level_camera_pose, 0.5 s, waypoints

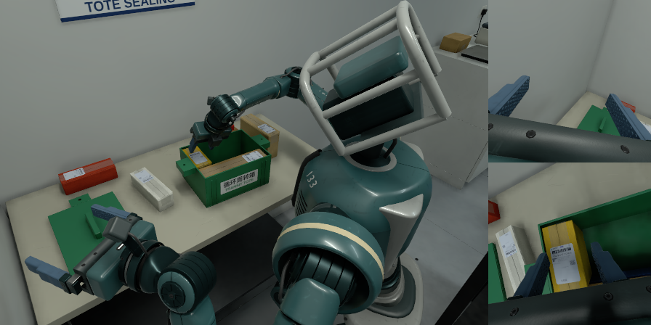R -119 614 892, -37 86 35, 84 16 51, 60. L -253 405 341, -91 7 40, 41 4 91, 110. Base. Camera 763, 2 60 80, 100 -3 0
R470654473463586535584516551060 L437601335409507540541504591110 B500500500

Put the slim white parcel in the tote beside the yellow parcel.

R443651453473592527576503565077
